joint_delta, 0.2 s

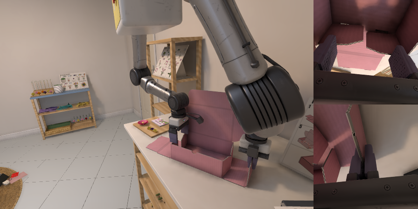R joints 11 32 -56 84 29 -65 8, 330 -218 857, 0 0 -100, 60 -80 0, 3. L joints -4 19 -69 99 3 -80 16, 140 35 887, 0 0 -100, -80 -60 0, 94. Torso joints 654. Base. Camera -136 -646 1293, 23 92 -31, 96 -27 -7

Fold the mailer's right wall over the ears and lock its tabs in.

R499500500501499500501497 L500499500488498509501501 B500500500
